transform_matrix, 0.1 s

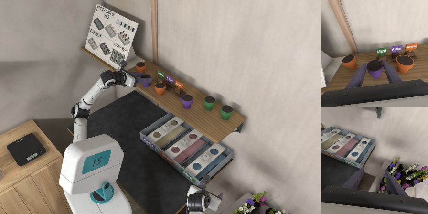R 483 -251 1058, 65 28 -71, 38 -92 0, 77. L 556 395 1285, 89 12 -43, 14 -99 0, 61. Base. Camera -77 -660 2153, 43 61 -66, 82 -57 -1
right matrix: 0.652 0.385 0.653 0.483 0.268 -0.923 0.276 -0.251 0.709 -0.005 -0.705 1.058; gripper: 0.077
left matrix: 0.424 0.140 0.895 0.556 0.063 -0.990 0.124 0.395 0.903 0.004 -0.429 1.285; gripper: 0.061
base: 0.000 0.000 0.000

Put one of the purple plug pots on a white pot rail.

left matrix: 0.426 0.141 0.894 0.556 0.065 -0.990 0.125 0.395 0.903 0.005 -0.430 1.285; gripper: 0.059
